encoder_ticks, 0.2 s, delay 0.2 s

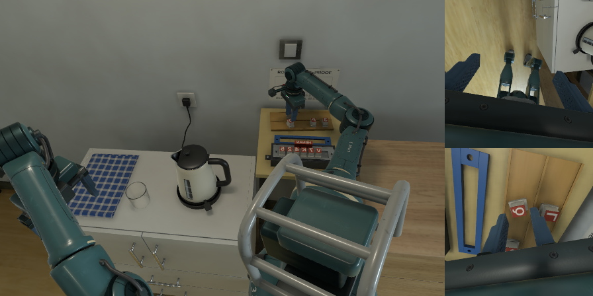R joints 62 94 -58 66 90 -95 -77, 303 -698 66, -1 0 -100, 75 -66 0, 34. L joints 140 2 -131 33 -34 115 -156, 506 127 400, 0 0 -100, 0 -100 0, 110. Torso joints 362. Base. Camera 36 242 934, 37 -56 -74, -88 -48 -8
2755,3120,1390,2794,3069,967,1177,34,3638,2073,559,2419,1659,3358,279,110,362,0,0,2048

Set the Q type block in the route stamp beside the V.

2723,3124,1348,2800,3102,1031,1180,34,3638,2074,559,2420,1659,3357,279,110,362,0,0,2048
